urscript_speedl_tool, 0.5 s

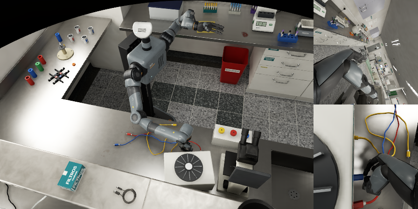R 127 1449 615, 52 76 -40, -62 65 43, 0, tips 15 36 108, 24 51 109, 6 45 65, -13 42 58. L 337 978 1295, 46 -17 -87, -88 -24 -41, 96, tips 17 13 122, 29 -106 123, 6 -107 125, -18 -107 121. Base. Camera 1520, -5 82 57, 100 7 0

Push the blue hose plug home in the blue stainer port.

speedl(in_tool([-0.023, 0.006, -0.007, -0.01, -0.03, -0.01]), a=5) # right
rq_move(255) # right
set_thumb([0.002, 0.006, -0.004]) # right
set_index([0.000, -0.002, -0.002]) # right
set_middle([0.000, 0.000, -0.002]) # right
set_ring([0.000, 0.000, -0.002]) # right
speedl(in_tool([0.001, -0.001, -0.001, 0.00, 0.00, 0.00]), a=5) # left
rq_move(0) # left
set_thumb([0.000, 0.000, 0.000]) # left
set_index([0.000, 0.000, 0.000]) # left
set_middle([0.000, 0.000, 0.000]) # left
set_ring([0.000, 0.000, 0.000]) # left
set_base([0.001, 0.000, -0.008])
